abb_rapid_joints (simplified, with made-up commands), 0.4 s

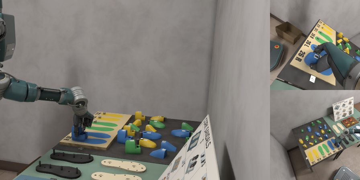R joints 27 56 -50 95 92 -54 -49, 437 -181 53, -13 6 -99, 37 93 1, 35, tips 15 22 124, 23 71 125, 7 72 126, -10 43 56, -22 42 51. Torso joints 746. Base. Camera 484 -1370 511, 17 96 -21, 99 -17 4
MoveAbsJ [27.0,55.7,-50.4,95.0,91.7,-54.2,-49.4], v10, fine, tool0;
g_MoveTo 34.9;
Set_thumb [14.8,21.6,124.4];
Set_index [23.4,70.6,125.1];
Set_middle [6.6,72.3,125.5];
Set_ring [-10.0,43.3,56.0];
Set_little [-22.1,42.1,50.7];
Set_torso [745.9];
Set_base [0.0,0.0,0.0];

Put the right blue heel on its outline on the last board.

MoveAbsJ [26.8,55.2,-50.6,94.1,91.7,-54.0,-50.1], v20, fine, tool0;
g_MoveTo 20.4;
Set_thumb [16.3,34.5,121.9];
Set_index [22.9,64.6,123.6];
Set_middle [6.6,64.9,123.5];
Set_ring [-10.2,43.1,55.9];
Set_little [-21.5,41.7,50.9];
